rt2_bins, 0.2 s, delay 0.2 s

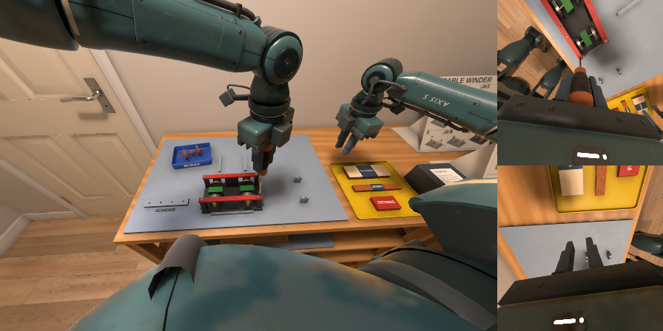R 390 -430 157, -1 0 -100, -100 8 1, 23. L 347 -139 226, 0 0 -100, 48 -87 0, 29. Base. Head -18 47. Camera 105 -24 499, 65 -21 -73, -31 -95 0

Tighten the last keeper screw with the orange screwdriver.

0 128 128 128 128 128 128 202 128 128 128 129 127 43 255 128 128 128 128 128
